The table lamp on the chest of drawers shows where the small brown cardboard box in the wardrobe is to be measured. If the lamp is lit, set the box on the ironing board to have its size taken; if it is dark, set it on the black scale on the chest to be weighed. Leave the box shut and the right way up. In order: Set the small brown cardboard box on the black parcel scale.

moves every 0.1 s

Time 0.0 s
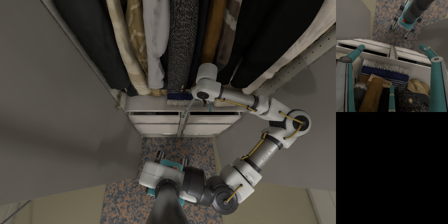C566 R537688340500600500404500528175t500404700i583548700m417548700e615630293 E516566

R498501499
E494500
E480498
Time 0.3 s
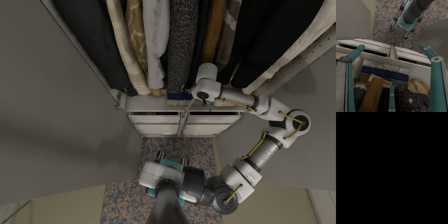C566 R537688340500600500404500527175t500404700i583548700m417548700e615630294 E516566

R499500499 E458496
E434494
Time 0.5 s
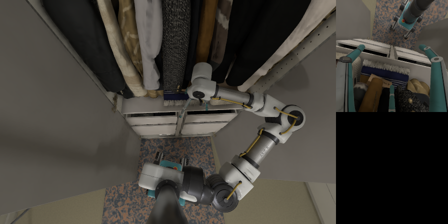C566 R529688342500600500402500521175t500404700i583548700m417548700e610630302 E512566

E409492
E386491
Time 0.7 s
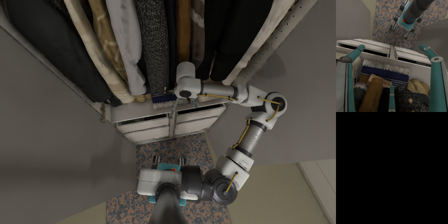C565 R510688346500600500400500503175t500404700i583548700m417548700e597630320 E502565

E365489
E348487
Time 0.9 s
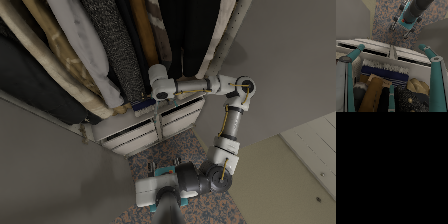C564 R479689344500600500403500475175t500404700i583548700m417548700e569630343 E486564

E336486
E328485
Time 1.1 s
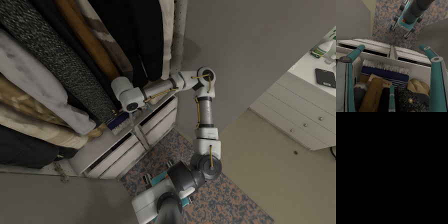C562 R442689330500600500418500443175t500404700i583548700m417548700e527631361 E466562

E323485
E323485
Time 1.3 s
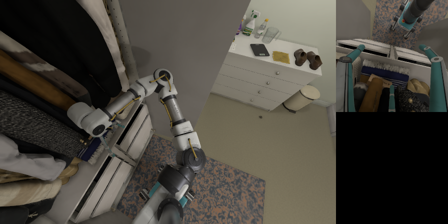C560 R410690302500600500445500417175t500404700i583548700m417548700e477631362 E444560

E328486
E338487
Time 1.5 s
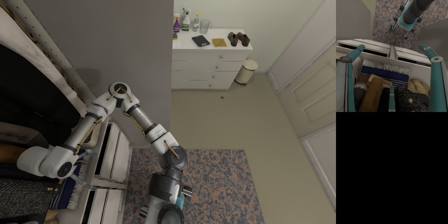C559 R391690263500600500481500402175t500404700i583548700m417548700e430632344 E421558

E351488
E368489
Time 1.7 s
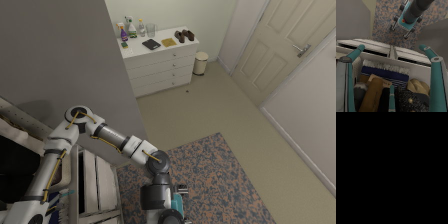C557 R387691224500600500515500401175t500404700i583548700m417548700e397632314 E402557

E389490
E413492
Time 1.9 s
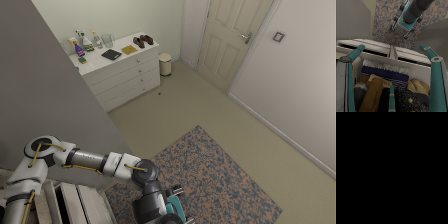C556 R393691195500600500540500408175t500404700i583548700m417548700e379633284 E386555

E438495
E464497
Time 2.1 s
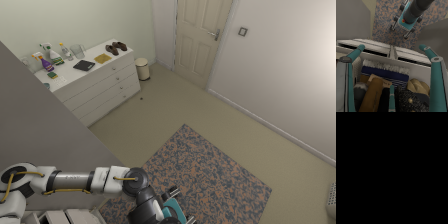C555 R400691178500600500554500416175t500404700i583548700m417548700e373633264 E377555

hold
hold
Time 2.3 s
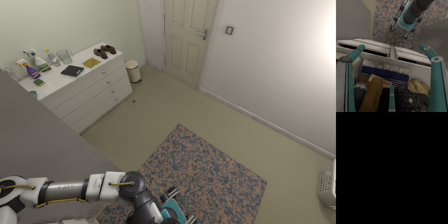C554 R403691173500600500559500419175t500404700i583548700m417548700e371633257 E374554

hold
hold
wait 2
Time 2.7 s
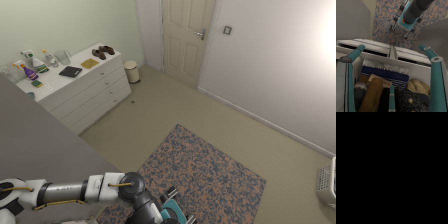C554 R404692172500600500559500419175t500404700i583548700m417548700e371633257 E374554

B499500500
B493499500
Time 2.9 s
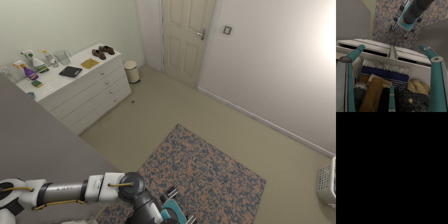C554 R404692172500600500559500419175t500404700i583548700m417548700e371633257 E374554

B481497499
B467495498
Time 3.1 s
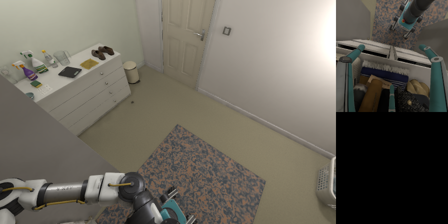C554 R404692173501600500559500419175t500404700i583548700m417548700e372633258 E374554

R504499503 B455494497
B447492497
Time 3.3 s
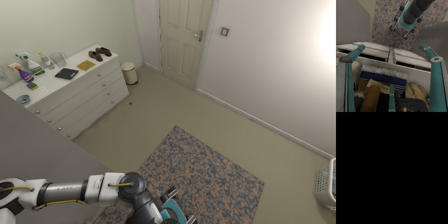C554 R404692173500600500559500419175t500404700i583548700m417548700e371633258 E374554

B442492497
B440492496
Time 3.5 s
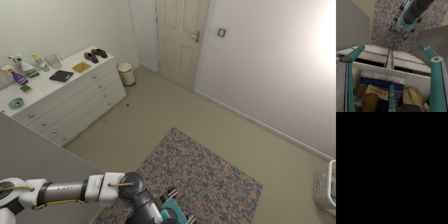C554 R404691173500600500559500419175t500404700i583548700m417548700e371633258 E374554

B442492496
B448493497
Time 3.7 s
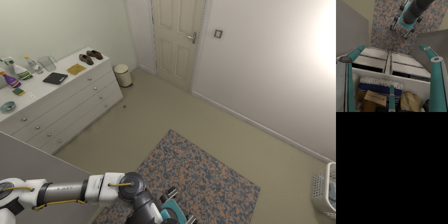C554 R404691172500600500559500419175t500404700i583548700m417548700e370633256 E374554

B457494498
B467496498
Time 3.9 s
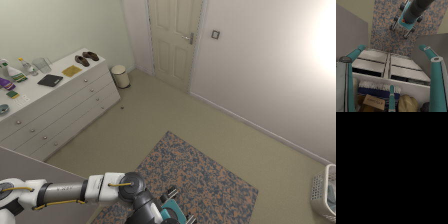C555 R403691172500600500559500419175t500404700i583548700m417548700e370633255 E374554

B480497498
hold
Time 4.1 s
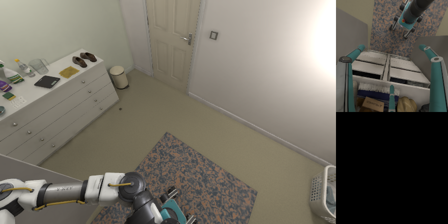C555 R403691171500600500559500419175t500404700i583548700m417548700e370633255 E374554

hold
B500500500
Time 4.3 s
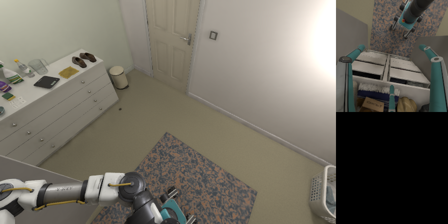C554 R404692172500600500559500419175t500404700i583548700m417548700e371633255 E374554

E511495
E536484
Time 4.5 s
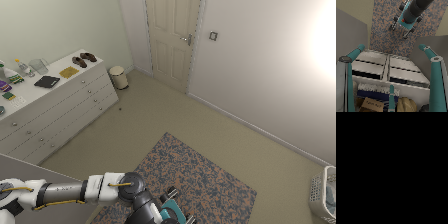C554 R403692173500600500558500419175t500404700i583548700m417548700e371633257 E374554

E570469
E602455
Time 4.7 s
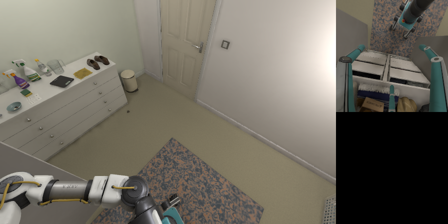C551 R397693184500600500548500412175t500404700i583548700m417548700e375634272 E381551

E624445
E631442
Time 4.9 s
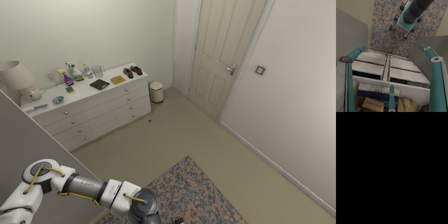C545 R388695211500600500524500403175t500404700i583548700m417548700e390636301 E396545

E623446
E600456
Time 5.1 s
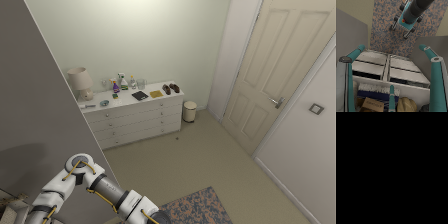C537 R387697242500600500496500400175t500404700i583548700m417548700e414639328 E412537

E566471
hold
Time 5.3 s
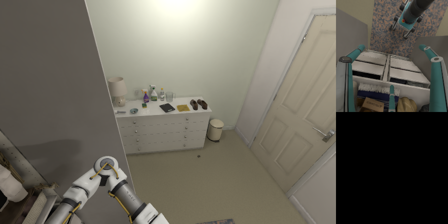C533 R391699261500600500478500402175t500404700i583548700m417548700e433641341 E423533

hold
hold
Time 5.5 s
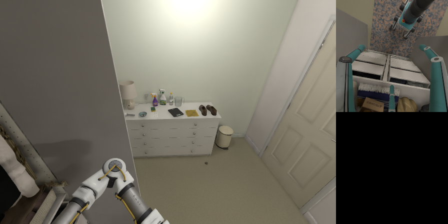C532 R393699266500600500474500404175t500404700i583548700m417548700e438641344 E425532

hold
hold
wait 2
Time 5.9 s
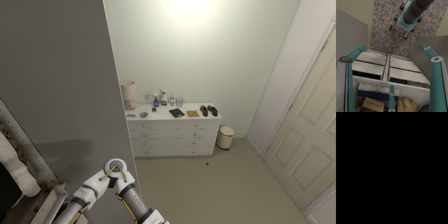C532 R393699266500600500473500404175t500404700i583548700m417548700e439641344 E426532

E510502
E531506
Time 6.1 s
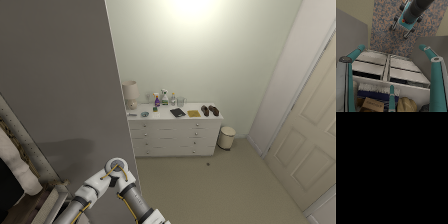C532 R394699268500600500471500404175t500404700i583548700m417548700e441641345 E427532

E562512
E594518
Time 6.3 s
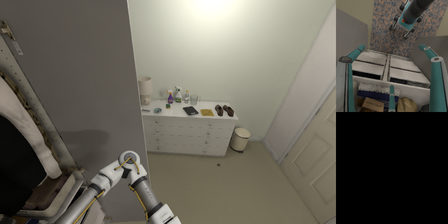C533 R400699283500600500458500409175t500404700i583548700m417548700e458640352 E435533

E622523
E641527
